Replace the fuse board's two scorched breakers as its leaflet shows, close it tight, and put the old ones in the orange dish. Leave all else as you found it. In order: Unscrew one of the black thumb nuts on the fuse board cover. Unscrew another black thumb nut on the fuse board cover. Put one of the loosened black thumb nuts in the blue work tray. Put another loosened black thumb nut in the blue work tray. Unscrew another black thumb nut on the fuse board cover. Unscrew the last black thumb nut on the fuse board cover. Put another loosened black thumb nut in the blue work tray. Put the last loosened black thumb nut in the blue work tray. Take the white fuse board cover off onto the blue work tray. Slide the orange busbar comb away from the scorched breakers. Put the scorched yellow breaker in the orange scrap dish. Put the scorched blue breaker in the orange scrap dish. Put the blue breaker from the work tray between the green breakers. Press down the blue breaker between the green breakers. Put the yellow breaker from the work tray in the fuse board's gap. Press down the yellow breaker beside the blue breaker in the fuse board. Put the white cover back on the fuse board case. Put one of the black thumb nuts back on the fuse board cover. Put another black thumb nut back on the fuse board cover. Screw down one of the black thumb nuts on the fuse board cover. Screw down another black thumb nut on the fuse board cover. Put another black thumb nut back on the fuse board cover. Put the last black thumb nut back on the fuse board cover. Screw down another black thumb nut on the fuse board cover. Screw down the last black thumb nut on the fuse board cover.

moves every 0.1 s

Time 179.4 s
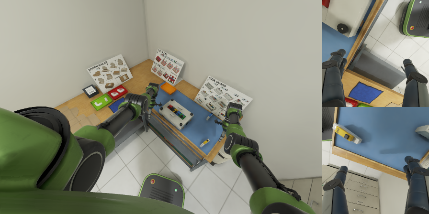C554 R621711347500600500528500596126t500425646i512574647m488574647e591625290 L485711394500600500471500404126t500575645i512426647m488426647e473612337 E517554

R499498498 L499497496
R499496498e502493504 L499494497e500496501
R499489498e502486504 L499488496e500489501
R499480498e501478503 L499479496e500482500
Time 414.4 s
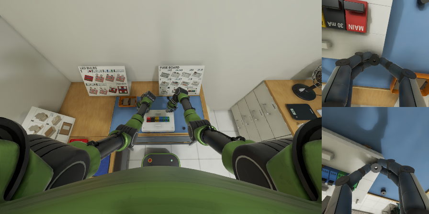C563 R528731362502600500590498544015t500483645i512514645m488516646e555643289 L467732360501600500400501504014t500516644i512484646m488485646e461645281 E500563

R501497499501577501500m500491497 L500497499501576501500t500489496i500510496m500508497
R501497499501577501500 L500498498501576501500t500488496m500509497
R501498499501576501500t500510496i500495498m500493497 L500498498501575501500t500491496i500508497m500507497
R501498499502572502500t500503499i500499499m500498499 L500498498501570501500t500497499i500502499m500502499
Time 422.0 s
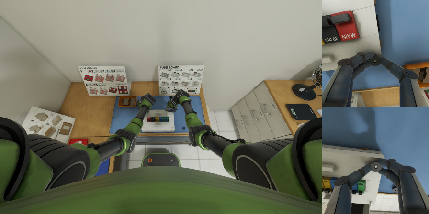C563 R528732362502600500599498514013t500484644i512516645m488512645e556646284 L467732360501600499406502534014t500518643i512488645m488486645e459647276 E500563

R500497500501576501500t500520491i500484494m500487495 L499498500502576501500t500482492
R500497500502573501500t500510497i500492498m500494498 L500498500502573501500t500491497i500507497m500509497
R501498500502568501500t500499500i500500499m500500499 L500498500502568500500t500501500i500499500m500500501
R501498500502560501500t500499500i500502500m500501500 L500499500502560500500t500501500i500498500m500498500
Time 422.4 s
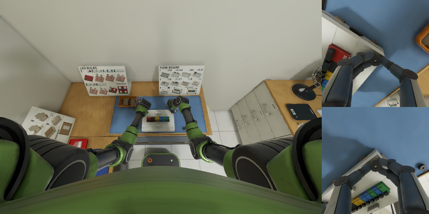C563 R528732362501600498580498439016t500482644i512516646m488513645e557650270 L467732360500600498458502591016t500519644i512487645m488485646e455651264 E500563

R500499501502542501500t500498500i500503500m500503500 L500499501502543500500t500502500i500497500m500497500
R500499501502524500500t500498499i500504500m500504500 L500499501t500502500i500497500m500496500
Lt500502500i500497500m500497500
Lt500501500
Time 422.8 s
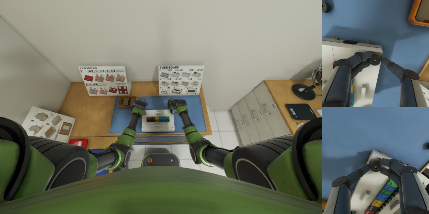C563 R528731363500600500553500415022t500479644i512520646m488517645e557651267 L467732361499600500494500600022t500522644i512483646m488481646e454652262 E500563

Rt500501500 Lt500498500
Rt500501500i500501500
hold
hold
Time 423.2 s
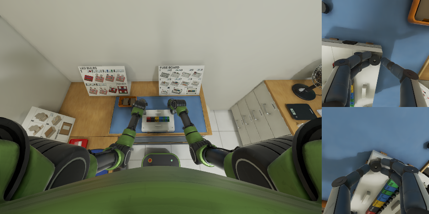C563 R528731362500600500552500415023t500479644i512521646m488518645e557651267 L467732361500600500494500600021t500520644i512483646m488481646e453652261 E500563

Rt500499500i500501500m500503500 Lt500501500i500496500m500497500
Rt500497501i500502501m500505501 Lt500503501i500495501m500496500
R499499498m500505501 Lt500504501i500495501
Rt500497501
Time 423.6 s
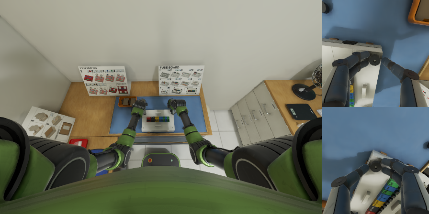C563 R528731362500600500552500415028t500477644i512523646m488522646e557651267 L467732361500600500494500600028t500523645i512478646m488477646e453652261 E500563

Rt500498501i500501500m500502501 Li500498500
Ri500501500
Lt500501500i500499500
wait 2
R501499499500483500500 L500499499500483500500
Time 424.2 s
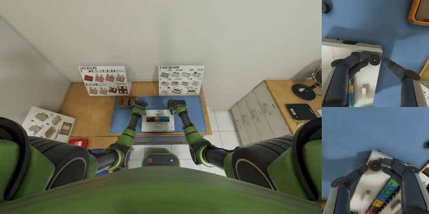C563 R528731362501600500552500415031t500475645i512523646m488524647e557651266 L467732361500600500494500600031t500525645i512477646m488477646e453652261 E500563

R502499500500465501500 L500499499500466499500
R502499500500449501500 L500498499500449499500
R500498501501437501500 L500498500501437500500
R499498500501430501500 L499498501501430501500
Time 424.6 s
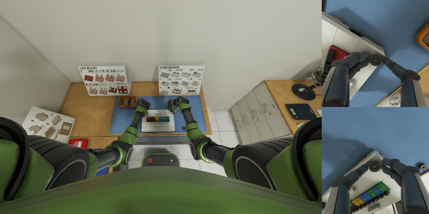C563 R528732362501600499588499453031t500475645i512523646m488524647e557650271 L467732361502600499445502583031t500525645i512477646m488477646e455651265 E500563

R499498501501426501500 L499498501501426502500
R499498500500424502500 L499498501501424502500
R499498499500424502500 L499497500500424502500
R499498498499424501500 L499497499500424501500
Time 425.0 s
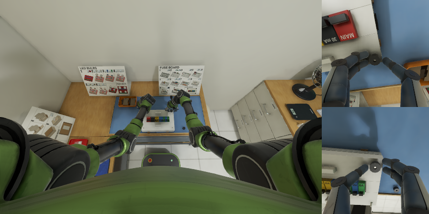C563 R528732362500600501595499531031t500475645i512523646m488524647e556645285 L467732361501600501402501518031t500525645i512477646m488477646e460647277 E500563

R499498498499424500500 L499497498499424501500
R500498498499424500500 L499498498499423501500
R500498497499424499500 L499498498498423500500
R500497497499424499500 L499498497498424500500
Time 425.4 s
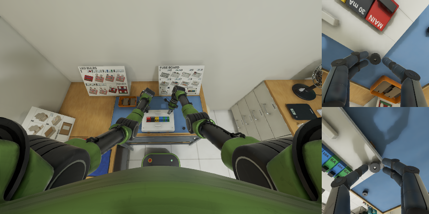C563 R528732362499600502543499590031t500475645i512524646m488524647e551637299 L467732361501600502420501440031t500525645i512477646m488477646e462640291 E500563

R500497497499423499500 L500497497498424500500
R501497497499423499500 L500497496498424499500
R501498497499423498500 L500497497499424499500
R501498497500424498500 L501498497499424499500
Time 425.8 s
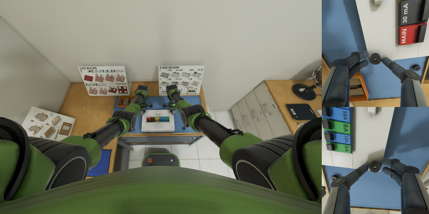C563 R528732361498600501464499593031t500475645i512524646m488524647e545630306 L467731360500600501488501401031t500525645i512477646m488477646e459635300 E500563

R501498497500424498500 L501498497499424499500
R501498497500424498500 L501498497499424499500
R502498498501424498500 L501498497499423498500
R502498499501424498500 L502498498500423498500
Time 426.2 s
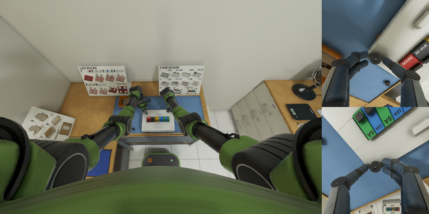C563 R528732362498600500407498538031t500475645i512524646m488524647e542636297 L467731360499600501564501423031t500525645i512477646m488477646e454639295 E500563

R502498499501423498500 L502499499500423498500
R501498499501423499500 L502499499500424499500
R501499499502423499500 L501498499501424499500
R501499500502423499500 L502498499501424499500
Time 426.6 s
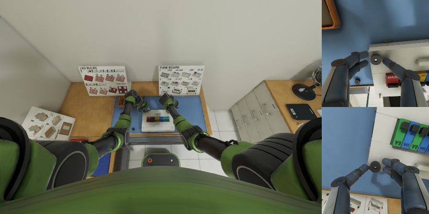C563 R529731362499600499409498458031t500475645i512524646m488524647e546645283 L467731360499600499600501494031t500525645i512477646m488477646e451646282 E500563

R501499500502423499500 L501498500501423499500
R501498500502425500500t500504500i500495500m500495500 L501498500502425499500t500494500i500504500m500504500
R500499501503429500500 L501499501502429499500t500491500
R500499502503436501500t500504500i500495500m500495500 L502499501503436500500t500496500i500505500
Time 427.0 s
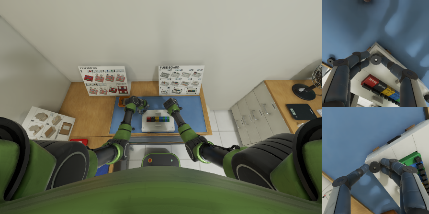C563 R528732362500600497466498406025t500478645i512520647m488520647e552650271 L467731361500600498575502567024t500520645i512480646m488480646e451650268 E500563

R500499503504454501500t500499500i500495500m500495500 L501499502503454500500t500502500i500505500m500504500
Rt500504499i500497499m500497499 L501499502503473500500i500505500m500504500
Rt500519493i500487495m500486495 Lm500504500
R500499500501496500500t500532483i500477489m500476488 L500499500t500489497i500506498m500505498
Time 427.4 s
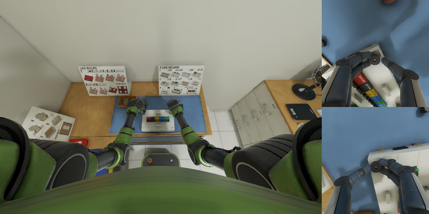C563 R528732363500600500496500400015t500483644i512515646m488516646e555651267 L467731361500600500550500586022t500522645i512483647m488483646e452651263 E500563

Rt500533481i500474487m500473487 Lt500474489i500518492m500516493
Rt500529484i500476489m500475488 Lt500463478i500528485m500527486
Rt500527485i500477489 L500499499500500500500t500469482i500526487m500525488
R500498499500503500500i500478490 L500498498500503500500m500526488
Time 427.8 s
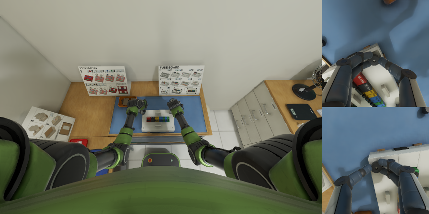C563 R528732362500600500497500400013t500484643i512514645m488515646e555651266 L467731361500600500550500587013t500515643i512486645m488484645e452651262 E500563

R500498498500519500500m500476488 L500498497500519500500m500526487
R500497498500537500500 L500498497500538500500
R500497498500555500500 L500497497500555500500
R500497498501566500500 L500497497500566499500
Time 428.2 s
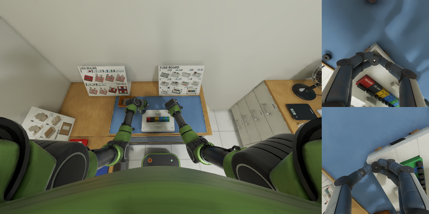C563 R528732362499600498460498408013t500484643i512514645m488515646e553650268 L467731360499600499579501562013t500516643i512487645m488485645e451651265 E500563

R500497498501573499500 L500497497501573498500
R500497498501576499500 L500497497500576498500
R500497498501577498500t500526486i500479490m500476489 L499497497500577498500t500471484i500523489m500525488
R500497498500577498500 L499497497500577498500
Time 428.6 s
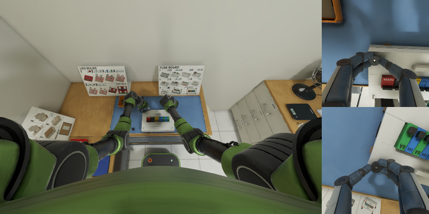C563 R528732362498600500406498465013t500484643i512514645m488515646e547646279 L467732360499600501599501487013t500516643i512487645m488485645e450647278 E500563

R500496499499577498500 L498497497499577498500
R500496499499577499500 L498497498499577499500
R500496499499577499500 L498497498498577500500
R500496499499577499500 L498496498498577500500
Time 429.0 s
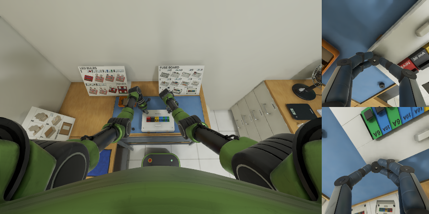C563 R528732362498600501410498544013t500484643i512514645m488515646e542638295 L467732360500600502558502419013t500516643i512487645m488485645e452640293 E500563

R500496499498577499500 L497496498498577500500
R500496499498578500500 L497496499498577500500
R500496499498578500500 L497496499499577500500
R500496499499578500500 L497496500499577501500
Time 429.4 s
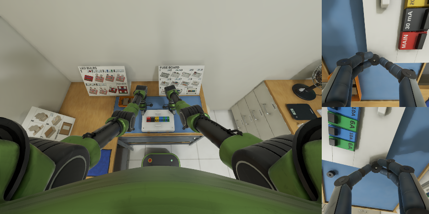C563 R528732361499600501471498596013t500484643i512514645m488515646e543631306 L467732360501600501481501402013t500516643i512486645m488485645e458635300 E500563

R500496499499577500500 L497496500500577501500
R500496499499577501500 L498496501500578502500
R501496499499577501500 L498496501500578502500t500472485m500524489
R501496499499578502500 L498496500500578502500
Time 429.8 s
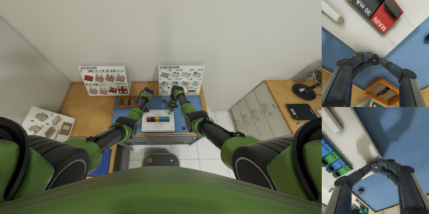C563 R528732361501600501550498587013t500484643i512514645m488515646e550635301 L467732360502600501415502448013t500516643i512486645m488485645e462640293 E500563

R500496499499578502500 L498496500500577502500
R500497499499578502500 L498497501501577502500i500522489
R500496499499574502500 L499497501501573502500t500475488i500520491m500522490
R501496498500568502500 L500496500501567501500t500477489i500518492m500520491
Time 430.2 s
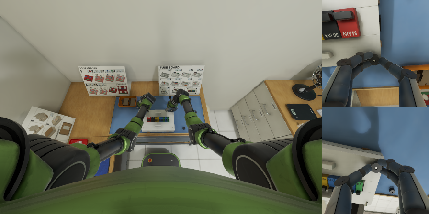C563 R528732362501600500597499524013t500484643i512514645m488515646e555644287 L467732360501600499403502525013t500516643i512486646m488485645e460646279 E500563

R501496498500562502500 L500496500501561501500t500476488i500520491m500521490
R501496498501559501500 L500497499501558501500t500475487i500521490m500522489
R500496499501557501500t500526487i500480491 L500497499502557501500t500474486i500522490m500523489
R500497499501557501500 L500497499502556500500i500521490
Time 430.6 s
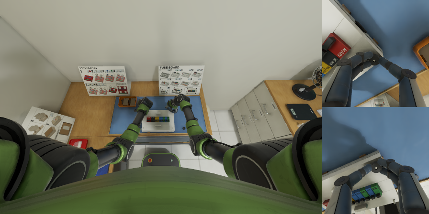C563 R528732362501600499593499462013t500484643i512513645m488515646e557649275 L467731360501600499437501577013t500516643i512486646m488485645e457650268 E500563

R500497499501557501500t500525487 L500498499501556500500t500474487
R500498500501557501500i500481491 L500499499501556500500
R499498500502547501500 L500499499502546500500
L499499499502530500500
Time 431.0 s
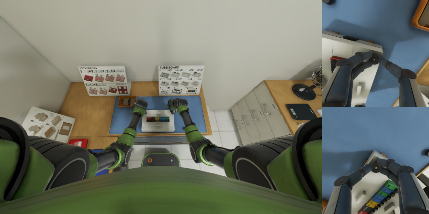C563 R528732362500600499559499419013t500484643i512512645m488516646e557650268 L467731361500600499486501599013t500515643i512484646m488487645e454651262 E500563

R499497499502516501500 Lt500475487m500519491
Rt500524488i500485493m500475488 Lt500476488i500524489m500518491
hold
Lt500478489m500517492
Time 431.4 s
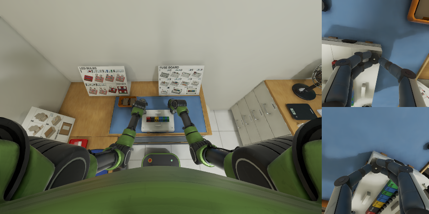C563 R528732362499600500552500415013t500484643i512511645m488516646e556651266 L467731361500600501494499600013t500515643i512483646m488487645e453652261 E500563

Rt500523489i500487494m500476488
Rt500522490i500488494m500477489 Lt500479490i500523490m500516493
Rt500511496i500494498m500489496 Lt500490496i500511496m500508497
Rt500499500i500500499m500500501 Lt500501500i500500501m500499500
Rt500498500i500501500m500501500 Lt500502500i500499500m500498500
Rt500498500i500502500m500502500 Lt500503500i500498500m500497500
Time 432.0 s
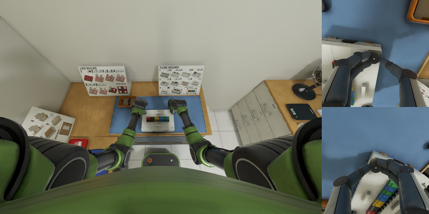C563 R528731362499600500552501414018t500481644i512513645m488519647e556651266 L467731362500600501495499600018t500518644i512481647m488483646e453652261 E500563

Rt500497500i500503500m500503500 Lt500503500i500497499m500498499
Rt500493500i500510500m500507499 Lt500507501i500494500m500493500
Rt500492501i500512501m500506500 Li500494500m500491500
Rt500495501i500512501 Lt500506501m500491500
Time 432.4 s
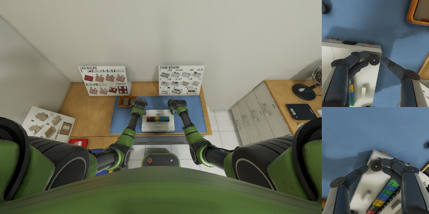C563 R528731363499600500551501414033t500474645i512524646m488524647e557651266 L467731362500600501495499600031t500524645i512475647m488476646e453652261 E500563

Ri500506501m500502500 Lm500496501
Ri500501501 L501499498t500502501
R501491499500497500500i500499500 L500490498500497500500
R502479499500493500500 L497477498500492500500m500501500
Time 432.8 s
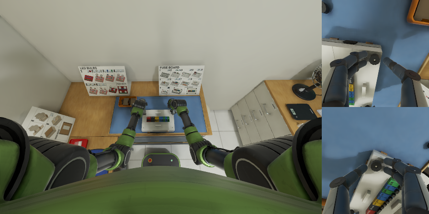C563 R528730363499600500553501415036t500473645i512527647m488526647e557651266 L467730361500600500493500600036t500527645i512474647m488473647e453652261 E500563

R506473499500482500500 L491472497500478500500
R510477498500469500500 L484476496500460500500
R514485498500456500500 L482486496500453500500
R516491499501447501500 L483493498500455501500
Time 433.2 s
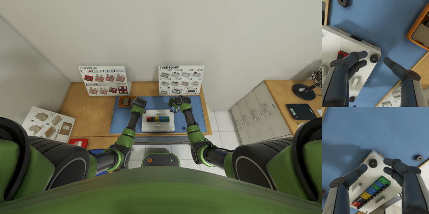C563 R531724362500600500577500436036t500473645i512526646m488526647e558651267 L463724360501600500457500590036t500527646i512474647m488474647e453652261 E500563

R517495501501442502500 L486497499500463501500
R517497502501438502500 L488499499500468501500
R517499501500437503500 L488500498500471501500
R518499501500436503500 L489501497500472501500
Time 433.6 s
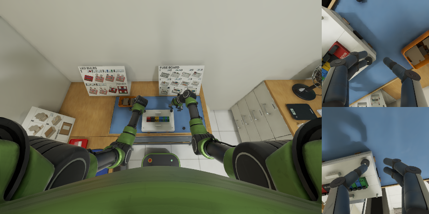C563 R537724362499600500600501496036t500473645i512526646m488526647e559649276 L459723360501600500429500570036t500527646i512474647m488474647e454651263 E500563

R518499500499436503500 L489501497500472500500
R518499501499436503500 L489503497500472500500
R518499501498436503500 L489504497500472500500
R518499501497437502500 L489504498500473501500
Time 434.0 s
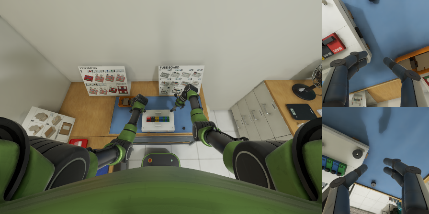C563 R542724363496600498579504561036t500473645i512526646m488526647e560643291 L455725359501600500411500546036t500527646i512474647m488474647e455650267 E500563

R518499501496437502500 L489506498500473501500
R518499500495436501500 L489510498500474500500
R518499499496436500500 L490513498500475500500
R517499498497436499500 L490515497500476500500
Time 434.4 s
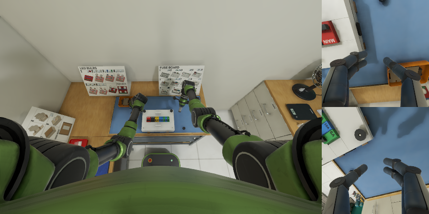C563 R548724364498600493524508597036t500473645i512526646m488526647e558633305 L452728358501600501402500519036t500527646i512474647m488474647e455649271 E500563

R518501497499436499500 L491516497500477500500
R518505495501435499500 L491516497500478500500
R519511494503435500500 L492515497500481500500
R519516493504435501500 L494514498500484500500
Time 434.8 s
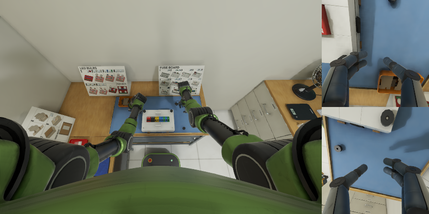C563 R554726363501600494457506590036t500473645i512526646m488526647e555633305 L450733358501600501400501496036t500527646i512474647m488474647e455648277 E500563

R520521493504435501500 L495514498499486500500
R520525493504436501500 L495514498500486500500
R519526494504439502500 L496511498500489500500
R517525495503444502500
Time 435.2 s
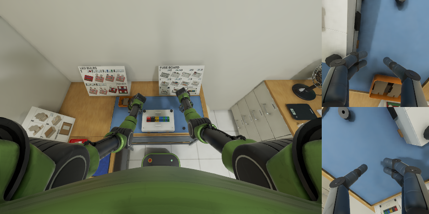C563 R559734361500600498411501545036t500473645i512526646m488526647e554640294 L448737358501600500402501483036t500527646i512474647m488474647e455646282 E500563

R513519497503457501500 L499503499
R508512498502473500500
R504505499
hold
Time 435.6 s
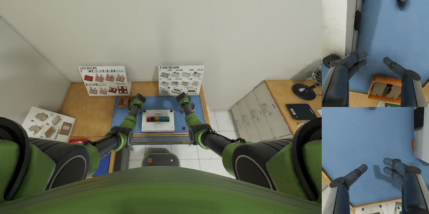C563 R562738361500600499401500517036t500473645i512526646m488526647e555644287 L448738358501600500402501481036t500527646i512474647m488474647e455645283 E500563

hold
hold
hold
L498499499
L496499499
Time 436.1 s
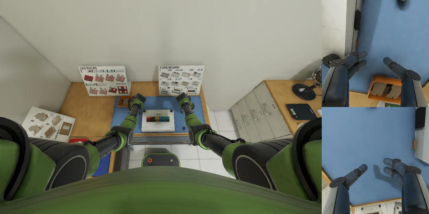C563 R562738361500600500401500516036t500473645i512526646m488526647e556644286 L448738358501600500402501481036t500527646i512474647m488474647e455645283 E500563

L494499499
L494499499
hold
hold
